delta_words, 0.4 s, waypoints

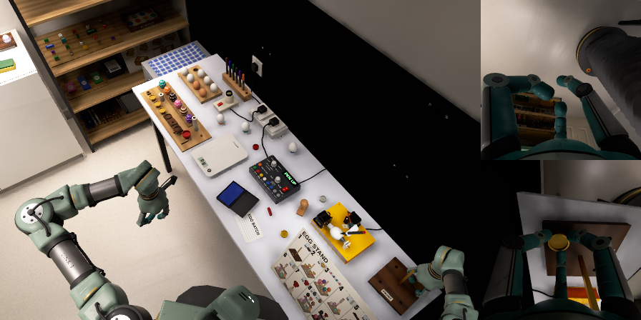R 629 1324 399, 0 100 -2, -99 0 -16, 31, tips 0 -25 146, 17 10 147, -22 13 146. L -272 1094 560, 0 100 0, 98 0 -19, 10, tips 0 0 147, 16 -10 109, -16 -10 108. Base. Camera 1362, 0 81 58, 100 0 0

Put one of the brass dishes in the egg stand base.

R down 5 close 15t501506498i494497498m507495497 L right 0 tipaway 0 close 1t500500500i500500500m500500500 B500500500
